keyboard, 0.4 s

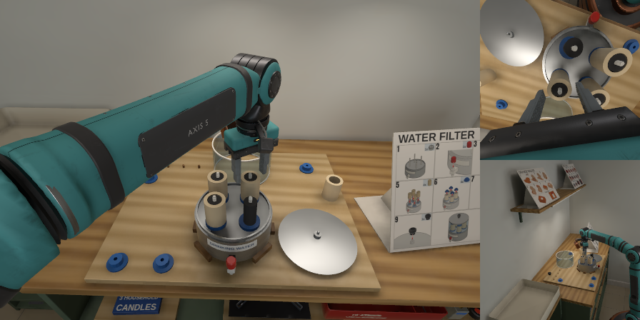R 27 388 457, 0 100 0, -88 0 -47, 60. Camera 573, 0 61 79, 100 -1 0

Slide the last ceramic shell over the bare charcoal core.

> d72 r27 w25
